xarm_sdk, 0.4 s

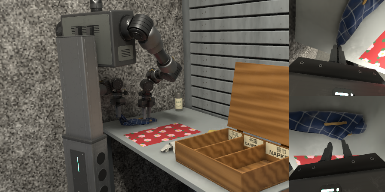R 440 4 60, 3 9 -100, 97 -23 1, 30. L 323 141 81, -2 1 -100, -23 -97 -1, 2. Base. Camera -1256 -1229 639, 79 58 -21, 58 -81 -6
right.set_servo_cartesian([439.9, 4.5, 60.0, 179.5, -5.6, 76.8])
right.set_gripper_position(231)
left.set_servo_cartesian([322.6, 140.8, 81.4, -179.6, 1.1, -13.4])
left.set_gripper_position(16)
base.move(0.0, 0.0, 0.0)

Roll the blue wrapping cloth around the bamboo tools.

right.set_servo_cartesian([439.2, 5.2, 55.8, 179.5, -5.7, 74.4])
left.set_servo_cartesian([322.7, 141.0, 81.3, -179.6, 1.1, -13.4])
left.set_gripper_position(0)
base.move(-0.1, 0.0, 0.0)
